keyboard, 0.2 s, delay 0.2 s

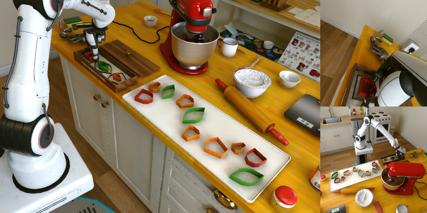R -290 699 1154, -2 100 -1, -46 0 89, 24, tips 20 36 176, 21 100 178, 9 63 91, -15 60 82, -31 59 74. Base. Camera 1649, 4 67 74, 100 -6 0

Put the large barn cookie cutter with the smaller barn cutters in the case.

> d1 s1 x15 thumb 1 -3 1 index 1 3 1
